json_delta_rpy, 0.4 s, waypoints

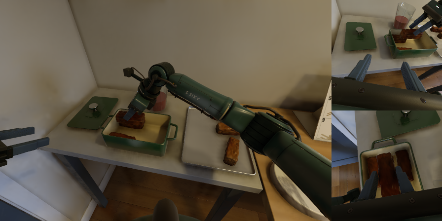R 527 134 911, 11 59 -80, 98 -19 0, 39. L 374 352 959, 75 -43 -49, -50 -87 -1, 65. Base. Head 0 40. Camera 115 0 1268, 77 0 -64, 0 -100 0

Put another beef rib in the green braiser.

{"right": {"position": {"x": 3.4, "y": 16.5, "z": -17.8}, "rotation": {"roll": 0.1, "pitch": -0.1, "yaw": -0.1}, "grip": 0.26}, "left": {"position": {"x": -0.1, "y": 0.0, "z": 0.1}}, "base": {"forward": -0.2, "left": 0.0, "turn_left": 0.0}}
